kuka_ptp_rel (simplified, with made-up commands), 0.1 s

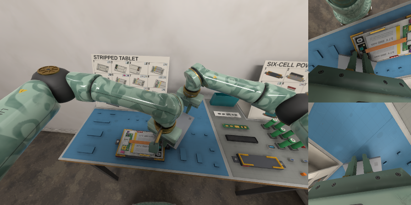R joints 90 34 -83 94 -137 112 60, 539 -163 877, 2 -1 -100, -61 -79 0, 18. L joints 103 7 -100 109 118 -96 94, 368 -34 876, -2 0 -100, 61 80 -1, 17. Torso joints 253. Base. Head 0 45. Camera 184 0 1290, 71 0 -71, 0 -100 0

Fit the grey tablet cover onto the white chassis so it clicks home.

R: PTP_REL {A1 -0.97, A2 0.05, A3 0.92, A4 3.09, A5 -1.29, A6 1.22, A7 6.93}
R: GRIP(18.0)
L: PTP_REL {A1 -0.44, A2 3.72, A3 0.34, A4 3.07, A5 -0.50, A6 -0.58, A7 -4.99}
L: GRIP(17.0)
